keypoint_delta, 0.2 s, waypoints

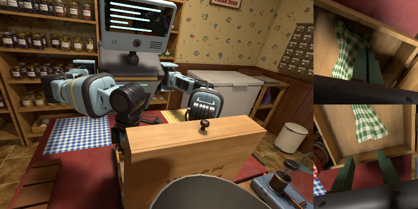R -54 374 349, 0 100 0, 33 0 -94, 40. L 162 424 392, 0 100 -2, 47 -2 -88, 2. Base. Camera 468, 5 45 89, 99 -11 0

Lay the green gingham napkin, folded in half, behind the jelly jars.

R500498500 L496481506500500498505500491
